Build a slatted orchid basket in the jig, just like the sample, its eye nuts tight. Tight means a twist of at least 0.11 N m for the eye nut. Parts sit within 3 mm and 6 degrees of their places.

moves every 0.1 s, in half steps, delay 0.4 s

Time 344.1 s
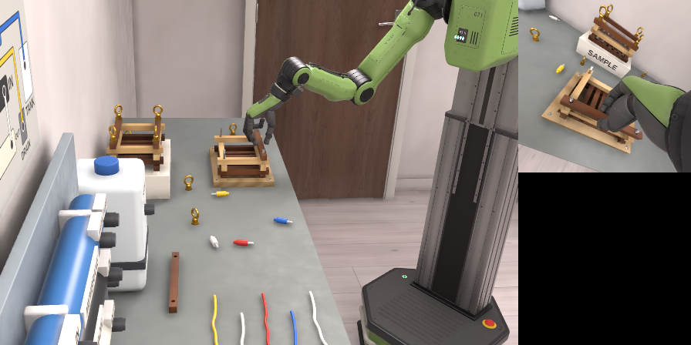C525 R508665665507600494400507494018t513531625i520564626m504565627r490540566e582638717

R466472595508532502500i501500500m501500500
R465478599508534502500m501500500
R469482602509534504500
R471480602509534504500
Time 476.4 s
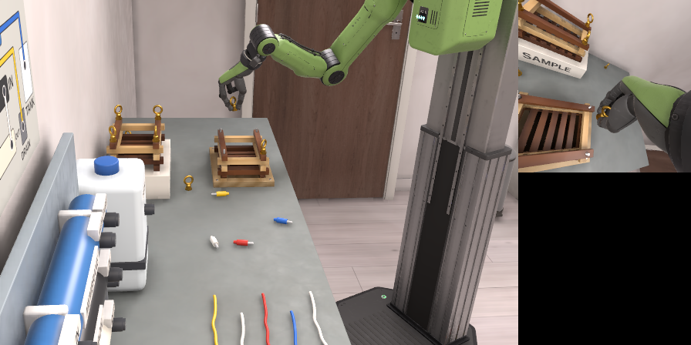C525 R487646681513599505404511527006t515535624i524555626m506556625r490542557e559624714

R506478412494464504500
R508482414494464506500
R510488416494464508500
R510496416496464508500
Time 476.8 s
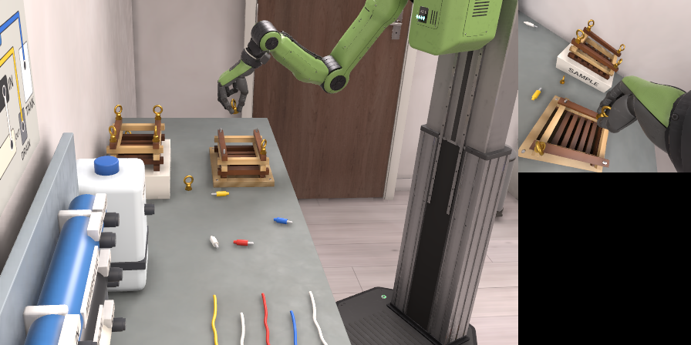C525 R488641662512599504401512499006t515535624i524555626m506556625r490542557e559625700

R509518418496464510500
R511542426496468510500t501509498i499493498r500501499
R515564450496478508500
R512570476496490504500
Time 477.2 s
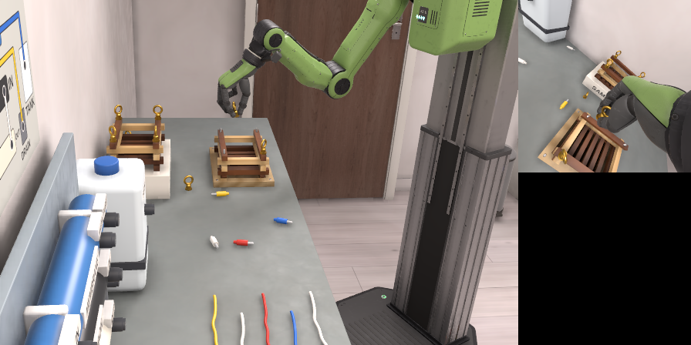C525 R490637644507600502404508472006t515535624i524555626m506556625r490542557e560625687

R508550492498496502500
R504518498
hold
hold
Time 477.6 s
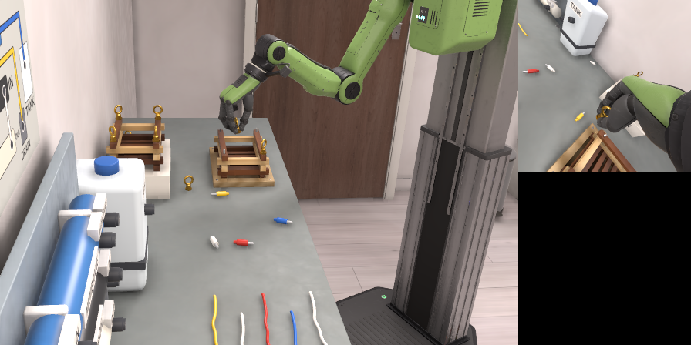C525 R492644629501600501413501451006t515534624i524554626m506556625r490543556e566627680

hold
hold
B502500495
Rt502511496i498495497 B507500481
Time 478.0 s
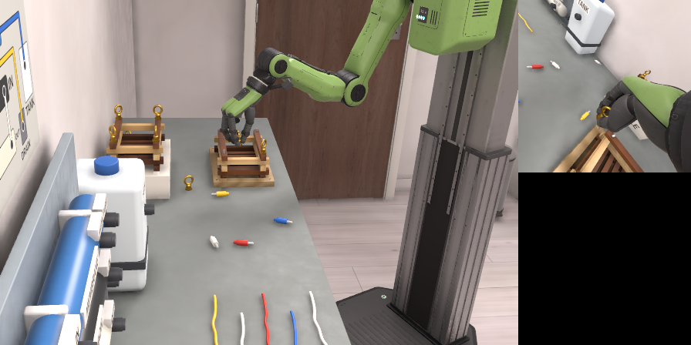C525 R493651629500600500414500449005t514534624i524554626m506556625r490543556e569628680

B512500465
R496502502 B515499457
B513500463
Rt501509498i499493498 B507500480
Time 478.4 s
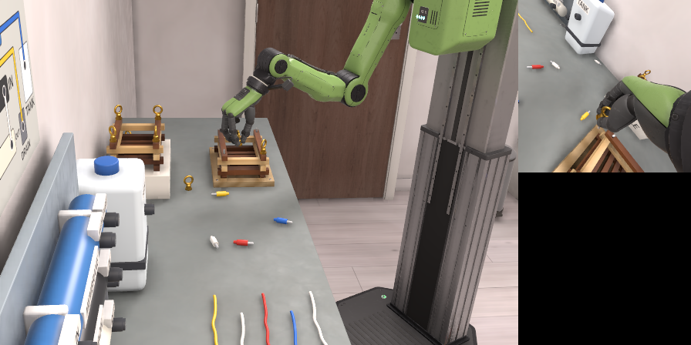C525 R492650629500600500414500450005t514534624i524554626m506556625r490543556e569628681

R504498498
hold
hold
hold
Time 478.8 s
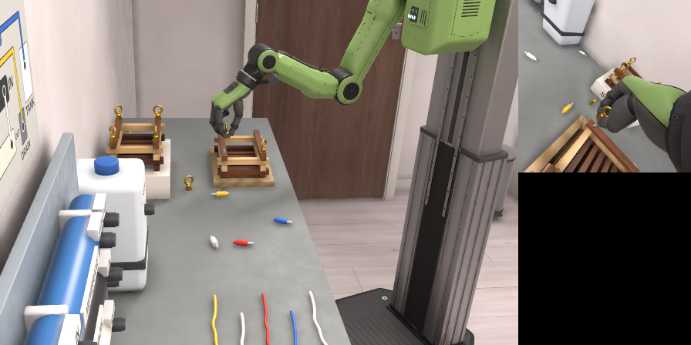C525 R483651643500600500409500459005t515535624i524555625m506556625r490543556e566628686

hold
hold
hold
R502514502499498506500
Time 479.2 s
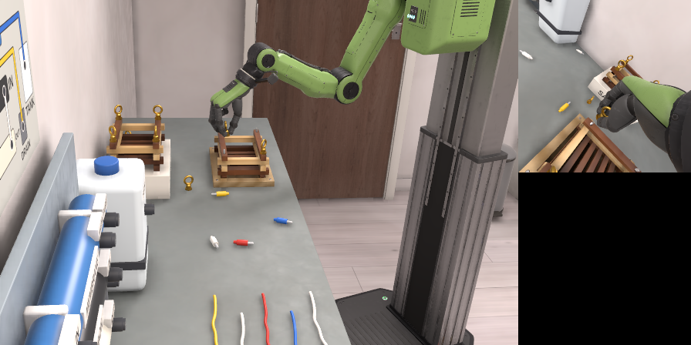C525 R484650643500600500408500460005t515534624i524554625m506556625r490543556e566628686

R500532502499494514500
R500538504499494514500
R500530502499494512500
R502518502499496508500
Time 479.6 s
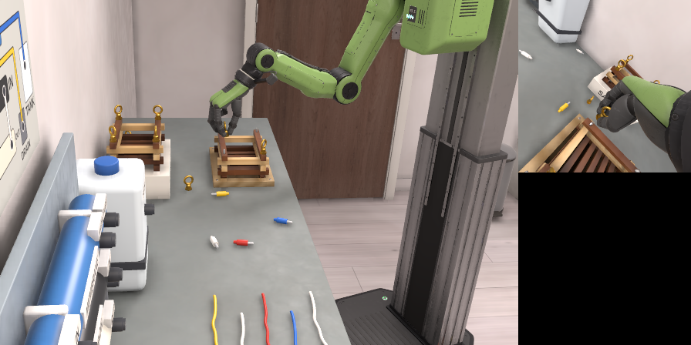C525 R483651644500600500408500460005t515534624i524554625m506556625r490543556e566628686

R502508500
R500502500498500502500
hold
hold
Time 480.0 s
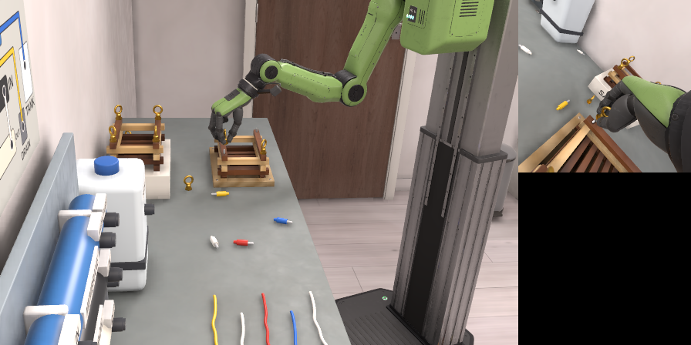C525 R483657644491600499410491456005t515534624i524554625m506556625r490543556e571631689

hold
hold
R500506500
R500510500
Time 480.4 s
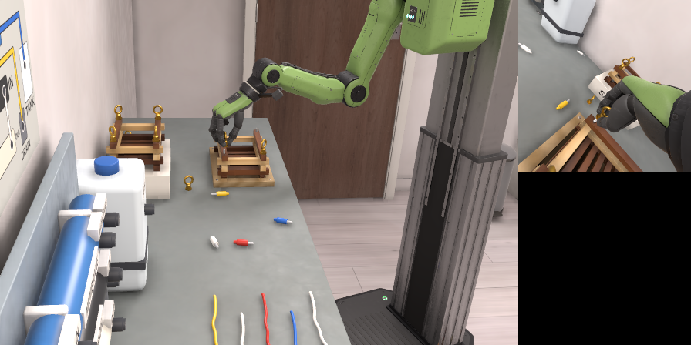C525 R483658644489599499411489456005t515534624i524554625m506556625r490543556e572631689

R500512500t502511497i498495498
R500512500
R500514500
R500512500
R500512500
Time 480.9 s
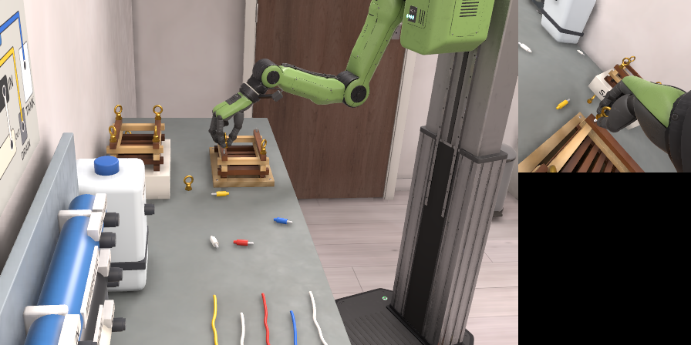C525 R483660644489599499411489456005t515534624i524554625m506556625r490543556e573631689

R500510500
R500508502
hold
R500504502502498500500
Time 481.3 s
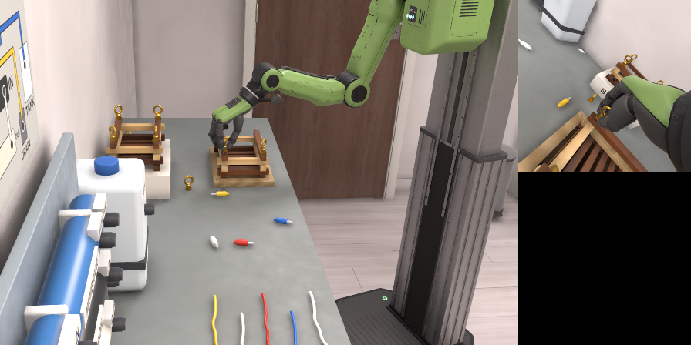C525 R483662644489599499411489456005t515535624i524555626m506556625r490543556e573632689

Rt500509497i498493497
R500504500500500500500
hold
hold
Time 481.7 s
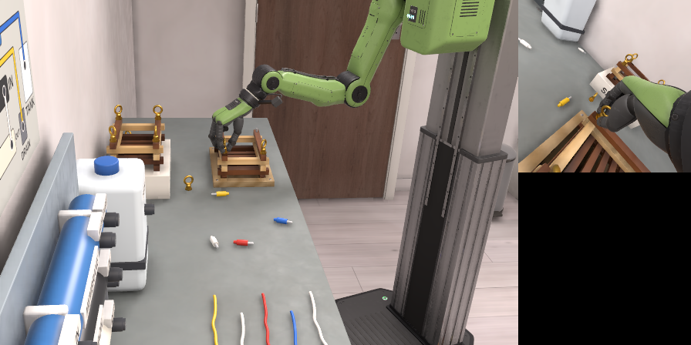C525 R483663644488599499411489456005t515535624i524555626m506556625r490543556e573632690

Rt500507498i499495498m500495498
Rt500502499i500498499m500498499
Rt500499500i500501500m500501500
Rt500498500i500502500m500502500
Rt500497500i500503500m500504500
Rt500496500i500504500m500505500
Rt500491500i500512500m500510500r500498504
Rt500493500i500512499r500497506
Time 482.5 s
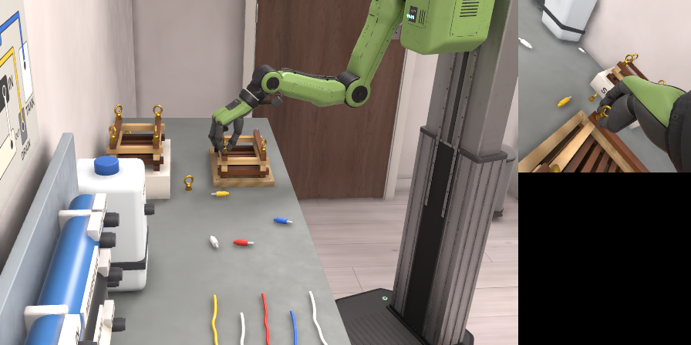C525 R483663644488599499411489456007t515534624i524556625m506556625r490543556e573632690

Rt500497500i499507500r500497507
Ri499501500r500499506
R500498500500500498500i500498500
R500494500499504492500i500498500
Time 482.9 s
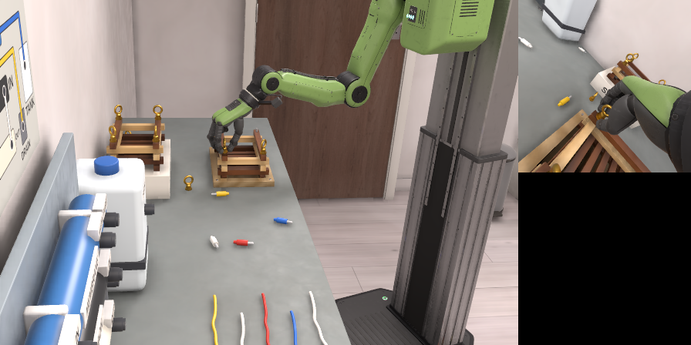C525 R483664644488599499411489456019t515529624i524562625m506562625r490543557e573632690

R498490498500508484500r500500501
R494486497502512476500
R494484497503514472500
R494484497505514469500
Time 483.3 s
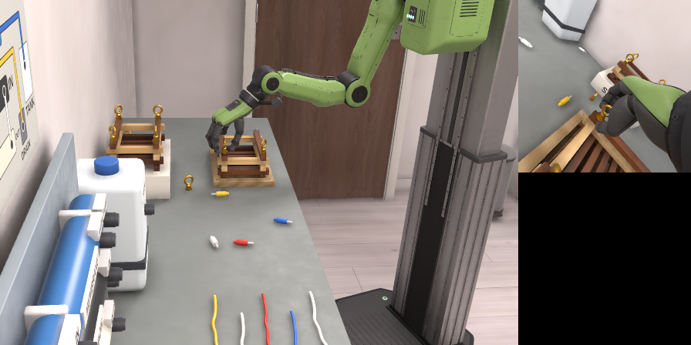C525 R483664644489599499411489456028t515525624i524569625m506568625r490540565e573632690

R494486497507514467500
R494486497508514465500
R494490497510512465500
R494494497511512467500
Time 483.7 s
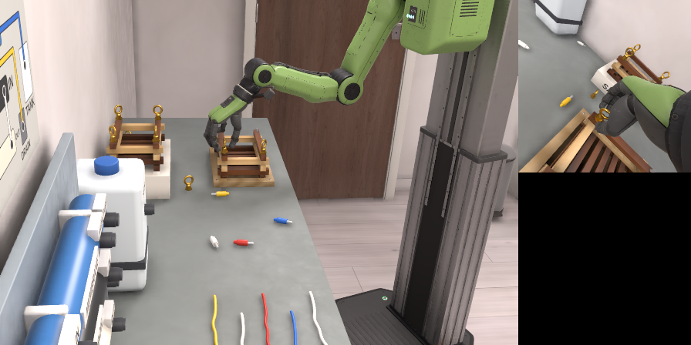C525 R483661644504600500407504463027t515526624i524568625m506568625r490540566e566628686

R494498497511510467500
R494500499513510467500
R494500501511510469500
R494500501510512477500
